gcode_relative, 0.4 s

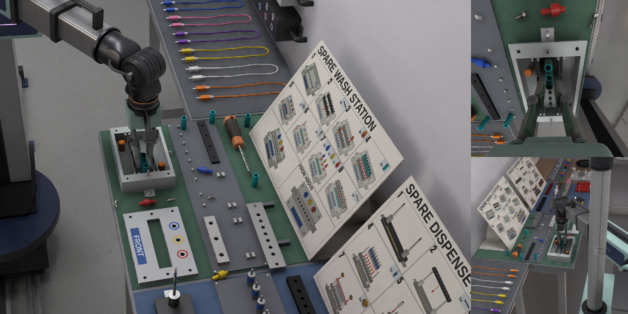R 549 412 56, 0 0 -100, 1 -100 0, 17. Base. Camera 1760 216 1137, -71 25 -66, 25 96 9

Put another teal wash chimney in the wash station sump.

G91 G1 X-14.2 Y14.2 Z27.9
